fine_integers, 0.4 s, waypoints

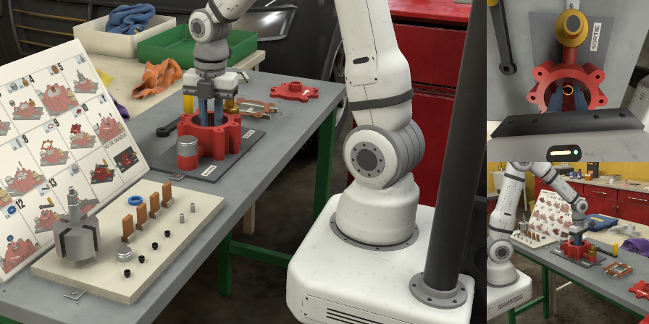R 460 -119 42, 0 0 -100, -99 -15 0, 20. Camera -94 989 558, 35 -83 -44, -92 -40 1
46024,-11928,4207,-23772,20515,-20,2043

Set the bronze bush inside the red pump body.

46065,-11938,3111,-23774,20512,-20,0
